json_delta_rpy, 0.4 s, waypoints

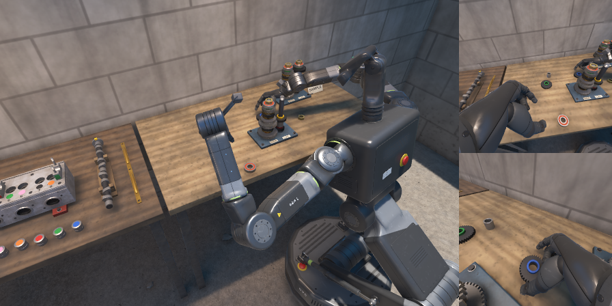R 606 8 41, -4 50 -87, 100 6 0, 59, tips 15 -3 125, 15 97 126, 6 43 74, -10 41 66, -21 39 59. L 349 415 254, 0 -50 -87, -100 0 0, 26, tips 15 -18 125, 15 -75 125, 7 -43 74, -10 -40 66, -22 -39 59. Base. Camera -270 820 842, 62 -41 -67, -59 -80 -5

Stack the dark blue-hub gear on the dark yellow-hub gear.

{"right": {"position": {"x": 0.2, "y": 0.9, "z": -4.7}, "rotation": {"roll": 0.0, "pitch": -0.3, "yaw": 0.3}, "thumb": {"thumb_x": 0.0, "thumb_y": 1.0, "thumb_z": 0.0}, "middle": {"middle_x": 0.0, "middle_y": 0.3, "middle_z": -0.8}, "little": {"little_x": -0.5, "little_y": 0.0, "little_z": -0.6}}, "left": {"position": {"x": -0.4, "y": -0.2, "z": 0.4}, "thumb": {"thumb_x": 0.1, "thumb_y": 0.1, "thumb_z": 0.0}, "index": {"index_x": -0.1, "index_y": 0.5, "index_z": 0.0}, "middle": {"middle_x": 0.0, "middle_y": 0.0, "middle_z": 0.1}, "ring": {"ring_x": -0.1, "ring_y": -0.1, "ring_z": -0.5}, "little": {"little_x": 0.3, "little_y": 0.1, "little_z": -0.6}}}
